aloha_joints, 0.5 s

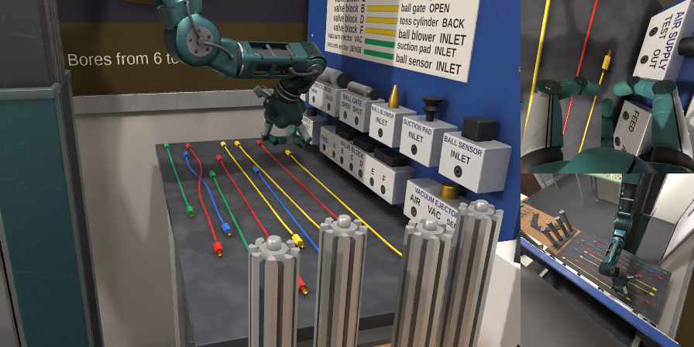R joints -12 9 78 33 -101 9, 430 194 56, 33 47 -82, 94 -17 29, 21, tips 0 -19 136, 16 9 136, -16 9 137. Torso joints 812. Base. Camera 54 -895 375, 25 91 -34, 97 -26 1
[-0.215, 0.158, 1.358, 0.571, -1.771, 0.162, 0.14, 0.000, -0.019, 0.136, 0.016, 0.009, 0.136, -0.016, 0.009, 0.137, 0.812, 0.000, 0.000, 0.000]

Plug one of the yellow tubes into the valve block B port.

[-0.322, 0.289, 1.049, 0.558, -1.585, 0.184, 0.15, 0.000, -0.019, 0.136, 0.016, 0.010, 0.137, -0.017, 0.010, 0.137, 0.812, 0.000, 0.000, 0.000]
